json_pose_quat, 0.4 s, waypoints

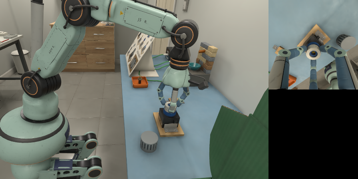R 447 -329 96, -1 0 -100, -100 1 1, 41, tips 0 -29 147, 25 14 147, -24 15 147. Base. Camera 148 -725 431, 31 81 -50, 94 -33 4
{"arm": {"position": [0.447, -0.329, 0.096], "rotation": [0.003, 0.703, -0.711, -0.001], "gripper": 0.041, "thumb": [0.000, -0.029, 0.147], "index": [0.025, 0.014, 0.147], "middle": [-0.024, 0.015, 0.147]}, "base": [0.000, 0.000, 0.000]}

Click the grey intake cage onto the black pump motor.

{"arm": {"position": [0.436, -0.335, 0.136], "rotation": [-0.001, 0.704, -0.710, 0.000], "gripper": 0.073, "thumb": [0.000, -0.045, 0.146], "index": [0.039, 0.022, 0.146], "middle": [-0.039, 0.023, 0.146]}}
